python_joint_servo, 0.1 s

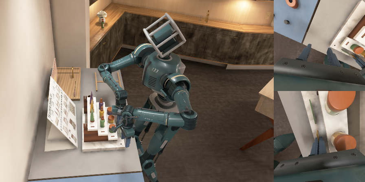R joints 69 10 -92 105 62 -82 21, 343 71 28, 9 15 -98, 97 -26 5, 2. L joints 110 69 -113 109 95 -84 38, 419 342 149, 0 0 -100, 0 -100 0, 54. Torso joints 438. Base. Camera 860 1216 1188, -39 -72 -58, -91 41 10
right.servo_j([1.205, 0.170, -1.611, 1.839, 1.091, -1.425, 0.369])
right.gripper.move(0.002)
left.servo_j([1.915, 1.209, -1.965, 1.910, 1.659, -1.463, 0.669])
left.gripper.move(0.054)
torso.move(0.438)
base.move(0.000, 0.000, 0.000)

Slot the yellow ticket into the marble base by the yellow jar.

right.servo_j([1.203, 0.179, -1.599, 1.817, 1.135, -1.427, 0.335])
right.gripper.move(0.000)
